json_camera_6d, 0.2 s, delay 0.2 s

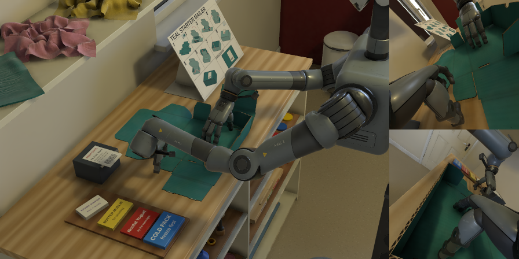R 99 23 2022, 0 81 59, -62 46 -64, 96, tips 17 -13 122, 29 105 124, 6 108 125, -18 107 121. L -120 116 1908, 6 72 69, -11 69 -72, 28, tips 17 -15 108, 27 -77 109, 6 -44 75, -13 -40 67. Base. Camera 1248, -5 -80 -60
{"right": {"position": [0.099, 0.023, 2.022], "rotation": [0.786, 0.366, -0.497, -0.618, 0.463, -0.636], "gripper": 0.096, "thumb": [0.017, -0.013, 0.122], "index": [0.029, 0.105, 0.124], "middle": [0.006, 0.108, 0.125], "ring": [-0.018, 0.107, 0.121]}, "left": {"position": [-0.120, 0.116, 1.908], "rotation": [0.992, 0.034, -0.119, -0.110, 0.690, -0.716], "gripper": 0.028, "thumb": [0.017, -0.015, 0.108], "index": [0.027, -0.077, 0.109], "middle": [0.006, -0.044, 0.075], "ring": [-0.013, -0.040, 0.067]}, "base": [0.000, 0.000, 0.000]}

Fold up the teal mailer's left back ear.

{"right": {"position": [0.101, 0.039, 2.033], "rotation": [0.786, 0.349, -0.511, -0.618, 0.477, -0.625], "gripper": 0.088, "thumb": [0.020, -0.004, 0.125], "index": [0.029, 0.106, 0.124], "middle": [0.006, 0.109, 0.126], "ring": [-0.018, 0.106, 0.121]}, "left": {"position": [-0.121, 0.130, 1.924], "rotation": [0.993, 0.022, -0.117, -0.100, 0.693, -0.714], "gripper": 0.029, "thumb": [0.017, -0.015, 0.107], "index": [0.027, -0.077, 0.109], "middle": [0.006, -0.044, 0.075], "ring": [-0.013, -0.040, 0.067]}, "base": [0.000, 0.000, 0.000]}
